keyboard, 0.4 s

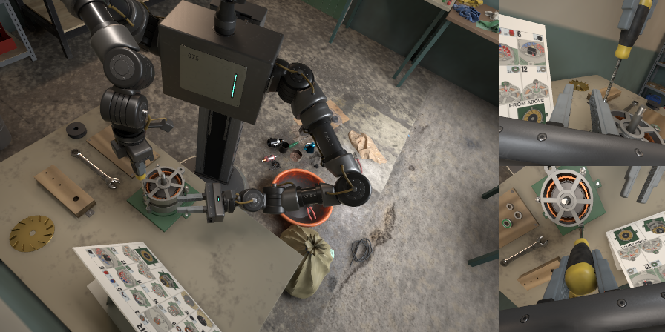R -173 670 429, 0 100 -1, 63 -1 -77, 29. L -56 777 378, -99 -1 -16, -16 0 99, 24. Base. Camera 973, 15 81 56, 98 -18 0

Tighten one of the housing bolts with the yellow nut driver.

R> d1 f6 q3 x29
